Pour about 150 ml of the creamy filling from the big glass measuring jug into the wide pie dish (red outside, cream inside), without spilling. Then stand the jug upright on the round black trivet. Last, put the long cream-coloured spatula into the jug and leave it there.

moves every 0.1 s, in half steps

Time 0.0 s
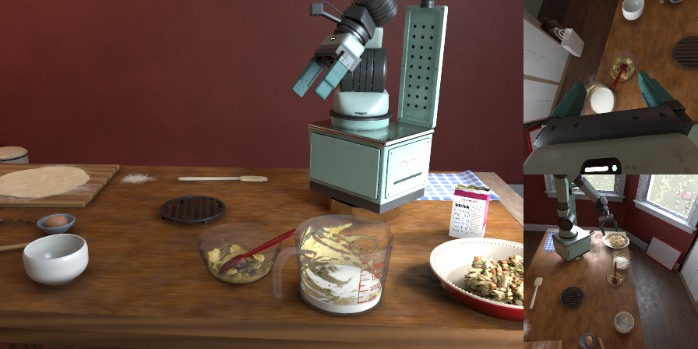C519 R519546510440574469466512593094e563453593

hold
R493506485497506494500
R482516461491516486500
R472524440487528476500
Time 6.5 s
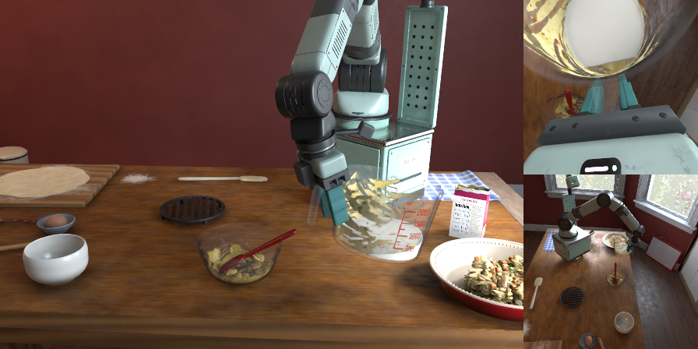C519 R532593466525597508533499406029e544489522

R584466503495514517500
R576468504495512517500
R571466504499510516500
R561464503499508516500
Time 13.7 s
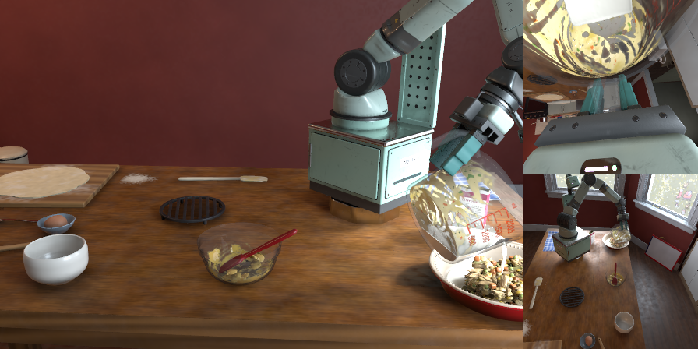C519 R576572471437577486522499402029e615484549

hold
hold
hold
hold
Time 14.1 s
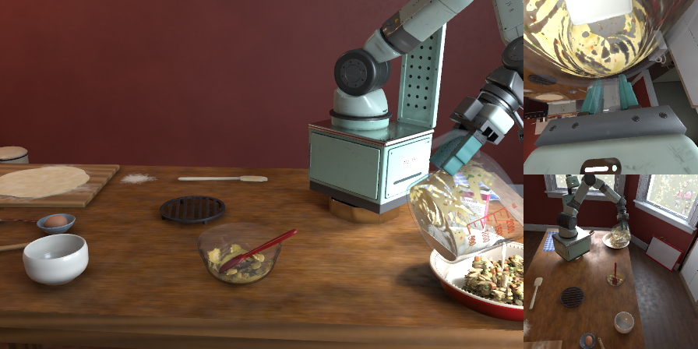C519 R576572471437577486522499402029e615484549

hold
hold
R487502496503500486500
R470512494505500472500
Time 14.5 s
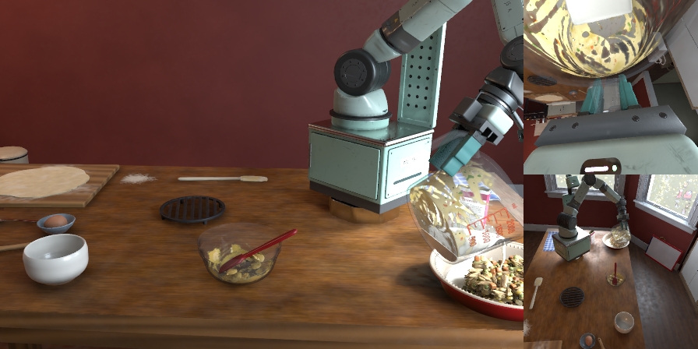C519 R575573471440579486522499402029e613483548

R460512492508500466500
R462510491508500463500
R460508490508500460500
R460508490508500463500
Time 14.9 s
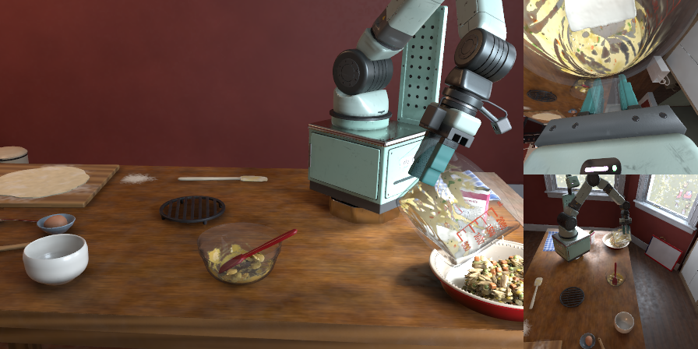C519 R566577469463592491522500402029e596477541

R459510491506502465500
R462512497506500465500
R452510509508494466500
R435510527508490466500
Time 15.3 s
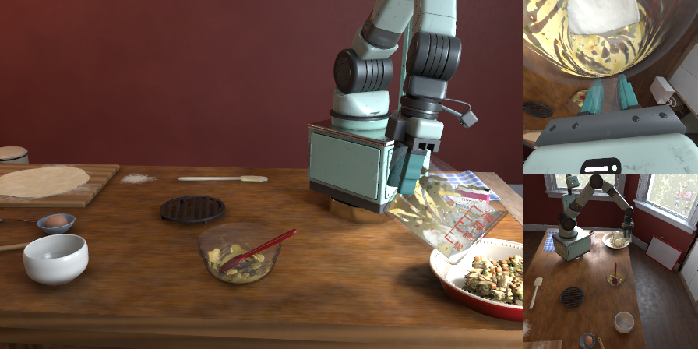C519 R556582469486599496524500403029e578475535

R422512541508486469500
R418510551509484470500
R418508554511482469500
R418508557512482470500
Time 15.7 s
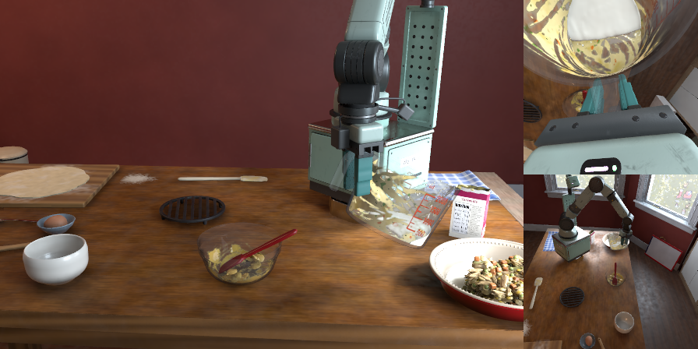C519 R538586479506600502536499407029e558474535

R416508558512482473500
R419508558512482473500
R419508561512482473500
R422508561514482477500
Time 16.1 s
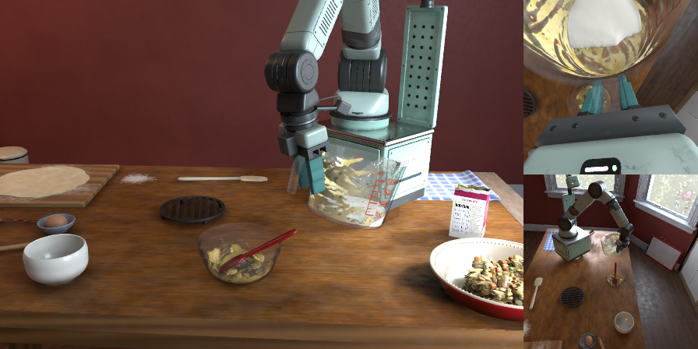C519 R519589491521597511550499413029e541477535

R419508564514480480500
R418510565512480481500
R421508565510482484500
R419508570510482487500
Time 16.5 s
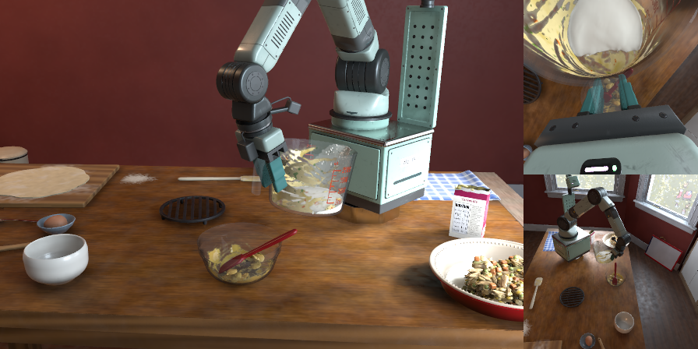C519 R503592504527594520562499422029e528482536

R421506568511480488500
R421506568513480490500
R419508570511480491500
R421508571510480490500
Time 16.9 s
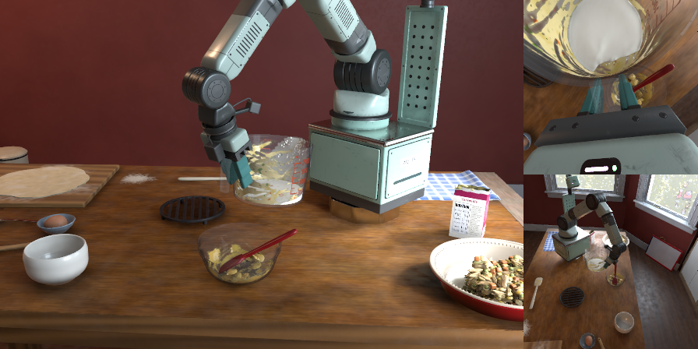C519 R483596520525593528576499434029e517486539

R421506571513480490500
R424508571514480491500
R424512571513480493500
R422516572510480493500
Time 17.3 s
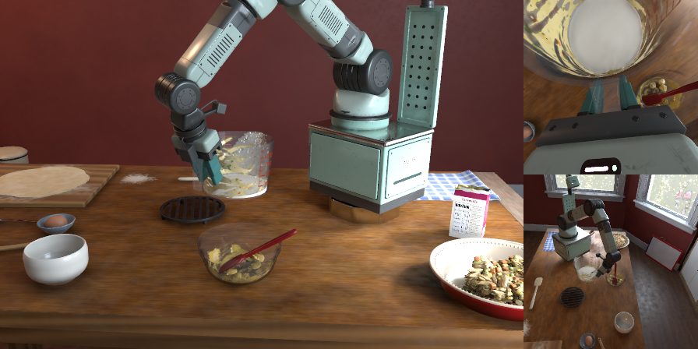C519 R466600536522591535585499448029e507492542

R425522572511480494500
R431528569511482494500
R431534567511482494500
R436534561510484496500
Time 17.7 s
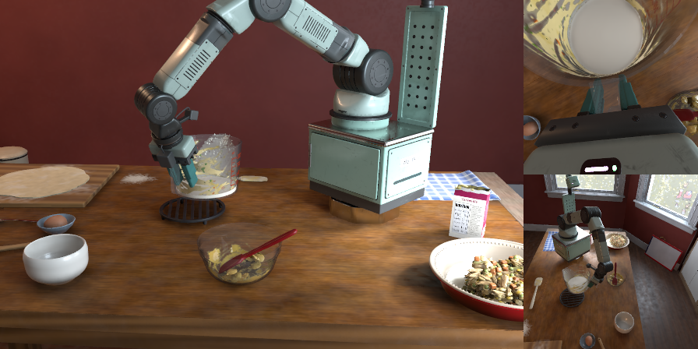C519 R450607551518590540593498462029e496500547

R450528549510488498500
R464520538510492498500
R482506519511496497500
hold
